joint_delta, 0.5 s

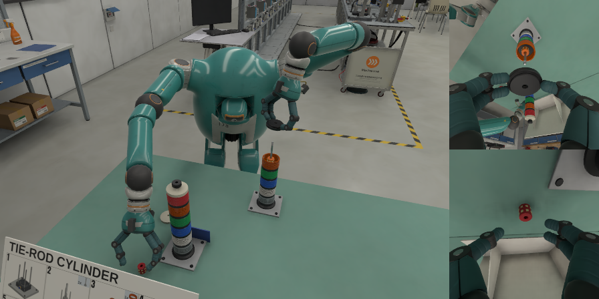R joints 109 39 -112 31 -65 43 115, 803 -276 45, 50 -3 -86, 16 99 6, 64, tips 0 -41 141, 12 40 142, -12 40 142. L joints 150 66 -105 94 -52 76 82, 516 113 324, 11 -23 -97, 86 50 -2, 46, tips 0 34 132, 12 -29 131, -12 -30 130. Torso joints 408. Base. Camera 1316 -42 746, -84 0 -54, 0 100 1

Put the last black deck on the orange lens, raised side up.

R500500500500500500500501t500500501i500500500m500500500 L483491480555444453539486t500492497i500503499m500509496
